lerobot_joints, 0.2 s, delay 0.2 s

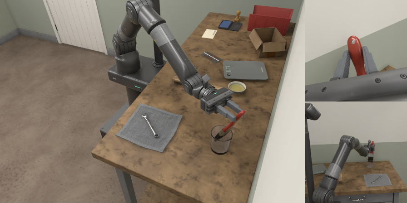R joints -59 41 8 85 0 -38 -6, 426 790 228, 43 90 5, 90 -43 0, 30. Camera 1036 916 830, -59 -45 -67, -55 83 -8
{"j1.pos": -58.9, "j2.pos": 40.6, "j3.pos": 8.4, "j4.pos": 84.8, "j5.pos": 0.4, "j6.pos": -38.2, "j7.pos": -5.7, "grip.pos": 27}

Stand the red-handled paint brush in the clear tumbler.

{"j1.pos": -58.7, "j2.pos": 42.8, "j3.pos": 8.5, "j4.pos": 87.1, "j5.pos": -0.2, "j6.pos": -42.6, "j7.pos": -5.6, "grip.pos": 0}
